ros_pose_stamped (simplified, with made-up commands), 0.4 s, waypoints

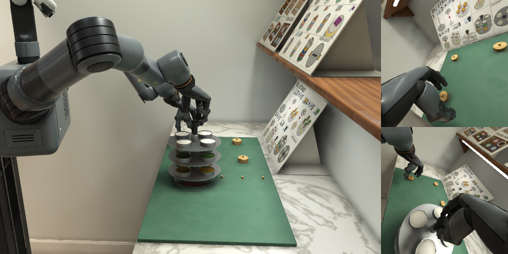R 537 -31 218, -1 0 -100, 80 60 -1, 28, tips 16 25 123, 26 70 124, 6 70 124, -13 41 57. L 556 264 101, 0 0 -100, -87 -50 1, 56, tips 17 -10 124, 27 -82 125, 6 -83 124, -13 -41 66. Base. Camera 344 -1139 561, 15 94 -31, 99 -16 0
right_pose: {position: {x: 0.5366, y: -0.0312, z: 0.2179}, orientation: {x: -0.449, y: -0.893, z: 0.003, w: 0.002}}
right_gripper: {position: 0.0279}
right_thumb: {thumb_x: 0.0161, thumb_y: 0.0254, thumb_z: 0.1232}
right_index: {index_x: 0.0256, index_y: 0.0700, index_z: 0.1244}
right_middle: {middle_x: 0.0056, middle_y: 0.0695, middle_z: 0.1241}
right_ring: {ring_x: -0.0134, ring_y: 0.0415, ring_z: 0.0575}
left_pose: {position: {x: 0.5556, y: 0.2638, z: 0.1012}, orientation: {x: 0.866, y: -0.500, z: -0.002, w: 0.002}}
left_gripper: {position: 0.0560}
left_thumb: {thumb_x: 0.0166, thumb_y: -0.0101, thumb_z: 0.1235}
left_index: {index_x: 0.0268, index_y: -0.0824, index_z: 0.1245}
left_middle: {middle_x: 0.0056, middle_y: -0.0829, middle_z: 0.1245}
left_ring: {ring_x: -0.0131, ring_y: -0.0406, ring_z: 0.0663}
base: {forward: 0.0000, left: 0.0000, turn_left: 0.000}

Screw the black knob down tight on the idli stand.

right_pose: {position: {x: 0.5379, y: -0.0303, z: 0.2178}, orientation: {x: -0.760, y: -0.650, z: 0.001, w: -0.002}}
right_gripper: {position: 0.0130}
right_thumb: {thumb_x: 0.0184, thumb_y: 0.0423, thumb_z: 0.1191}
right_index: {index_x: 0.0247, index_y: 0.0616, index_z: 0.1226}
right_middle: {middle_x: 0.0056, middle_y: 0.0611, middle_z: 0.1213}
right_ring: {ring_x: -0.0133, ring_y: 0.0415, ring_z: 0.0573}
left_pose: {position: {x: 0.5556, y: 0.2644, z: 0.1013}, orientation: {x: 0.866, y: -0.500, z: -0.001, w: 0.002}}
left_gripper: {position: 0.0562}
left_thumb: {thumb_x: 0.0168, thumb_y: -0.0096, thumb_z: 0.1235}
left_index: {index_x: 0.0264, index_y: -0.0823, index_z: 0.1245}
left_middle: {middle_x: 0.0056, middle_y: -0.0833, middle_z: 0.1245}
left_ring: {ring_x: -0.0132, ring_y: -0.0406, ring_z: 0.0664}
base: {forward: 0.0002, left: 0.0000, turn_left: 0.000}
